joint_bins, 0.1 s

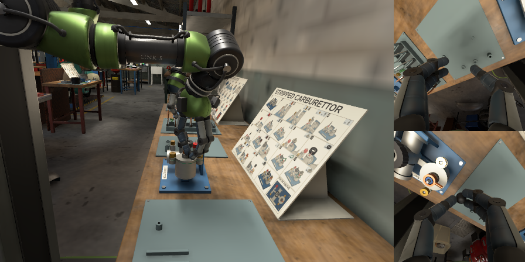R joints -8 2 89 33 -112 61, 421 -119 125, 1 -1 -100, 69 -72 1, 10, tips 0 -13 145, 12 14 146, -12 15 146. L joints 5 -8 104 20 -113 51, 397 238 145, 15 18 -97, -62 -75 -24, 40, tips 0 29 146, 12 -28 146, -12 -28 146. Torso joints 826. Base. Camera 388 -641 331, 8 96 -28, 100 -7 6

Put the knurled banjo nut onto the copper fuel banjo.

118 129 129 128 128 129 0 128 128 128 128 128 128 128 128 128 128 128 128 128 128 128 81 128 128 128 128 128 128 128 128 128 128 128 128 128
